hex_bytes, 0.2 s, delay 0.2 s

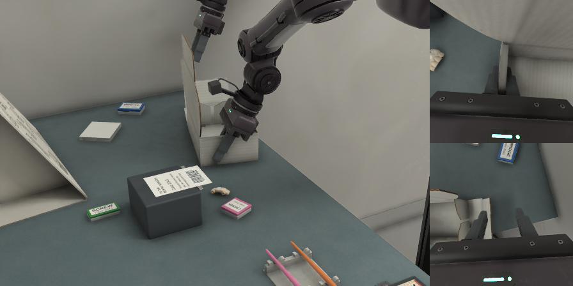R -69 464 1463, -38 90 -21, -21 13 97, 50. L -13 588 1112, -49 87 -8, -18 0 98, 9. Base. Camera 614, -1 45 89, 100 3 0

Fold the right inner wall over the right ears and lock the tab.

8068008028008008008C7800800800800800800F08800800800
